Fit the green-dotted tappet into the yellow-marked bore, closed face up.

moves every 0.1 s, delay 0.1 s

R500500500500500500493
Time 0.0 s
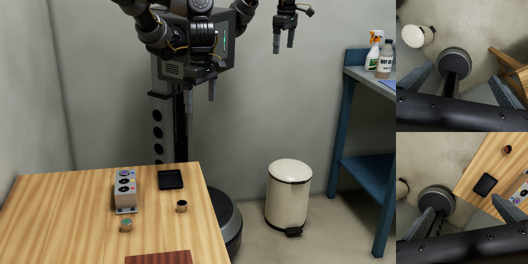C525 R498610528500600500441500419110e443523553 L576587614500600500441500419110e577509681

R498502497499503499500
R494505491498507498486
R488510481497510497500
R481515472497510496493
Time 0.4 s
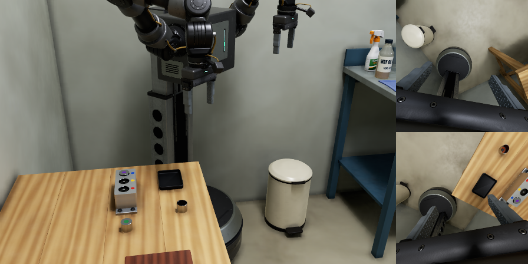C525 R496611525502600498435500424096e439526552 L577587614500600500441500419110e577509681

R476520464497511496500
R473523460497511497494
R471524457496511497500
R470524457496511497493
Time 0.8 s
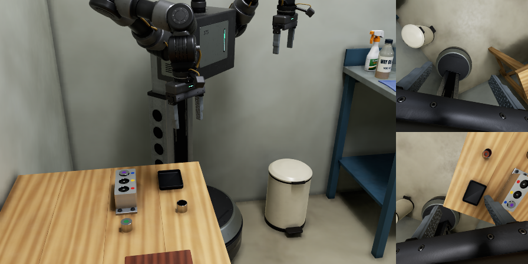C525 R486620510506600493424501434083e432535548 L576587614500600500441500419110e577509681

R470523457496511497500
R470524456495511498493
R471524456495511498500
R470524456495511498493
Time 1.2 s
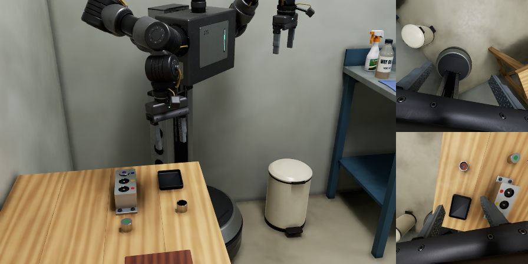C525 R475629493509599487416500446069e427545545 L576587614500600500441500419110e577509681

R470523456495511498500
R470524456495511498493
R470524456495512498500
R470525456495512498493
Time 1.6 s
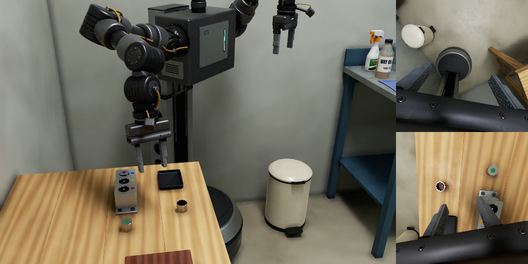C525 R463639476509598481409501460055e426554541 L576587614500600500441500419110e577509681

R472525458495511499500
R475526462494511499500
R480525469495509499500
R485525477496507499500
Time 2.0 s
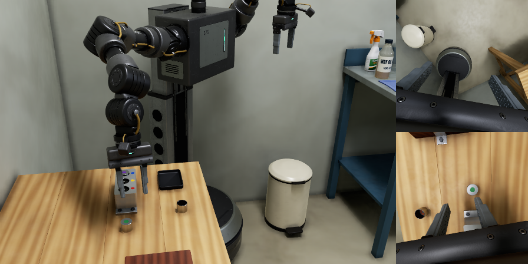C525 R453649462507596474404500473048e430562537 L577587614500600500441500419110e577509681

R491521485
R495517492498502500497
R499510497499500500497
hold
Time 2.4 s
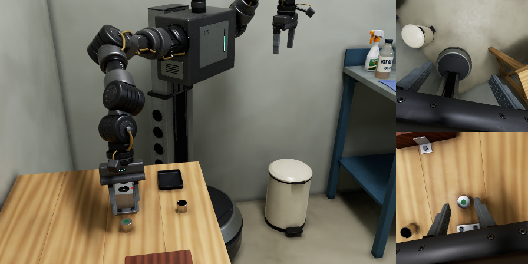C525 R450656458507596472403500477045e432566535 L576587614500600500441500419110e577509681

hold
hold
hold
R499506500
R499512500
